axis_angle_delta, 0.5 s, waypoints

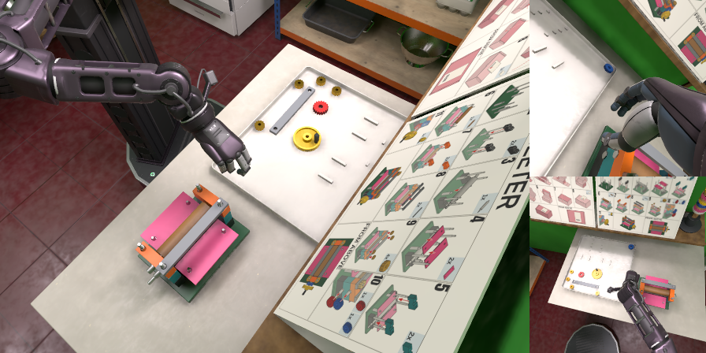R 430 -450 163, 1 -1 -100, 90 -43 1, 33, tips 12 17 104, 20 62 105, 5 62 105, -8 33 56, -18 32 50. Base. Camera 602 -804 802, -14 46 -88, 98 21 -4

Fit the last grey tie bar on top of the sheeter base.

position: 5.3 18.8 -5.0; rotation: 0.36 0.64 0.68 0.8; gripper: 3.3; thumb: 0.0 0.0 0.0; index: 0.0 0.1 0.0; middle: 0.0 0.0 0.0; ring: 0.0 0.0 0.0; little: 0.0 0.0 0.0
base: 0.0 0.0 0.0
